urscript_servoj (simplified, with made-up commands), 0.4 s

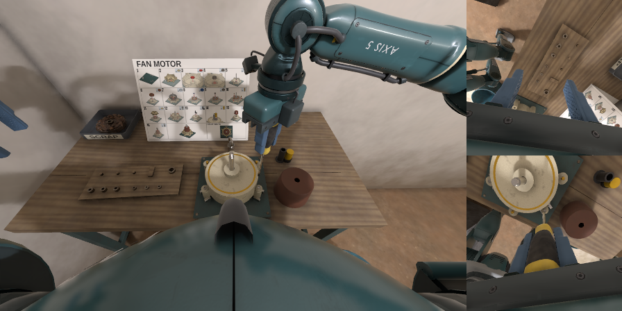R joints 98 29 -79 115 -77 100 -134, 358 -71 235, -2 0 -100, 66 -75 -1, 29. L joints 137 86 -105 119 -71 115 -33, 311 390 298, 1 0 -100, 94 34 1, 62. Torso joints 389. Base. Head 0 50. Camera 106 0 493, 64 0 -77, 0 -100 0
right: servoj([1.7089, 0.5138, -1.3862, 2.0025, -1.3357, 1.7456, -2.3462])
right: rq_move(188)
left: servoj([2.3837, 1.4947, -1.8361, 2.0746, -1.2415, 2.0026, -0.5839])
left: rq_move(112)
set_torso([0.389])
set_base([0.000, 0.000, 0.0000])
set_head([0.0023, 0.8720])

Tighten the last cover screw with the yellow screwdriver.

right: servoj([1.6281, 0.5421, -1.3888, 2.0832, -1.4149, 1.7313, -2.6936])
right: rq_move(254)
set_base([0.000, 0.000, -0.0001])
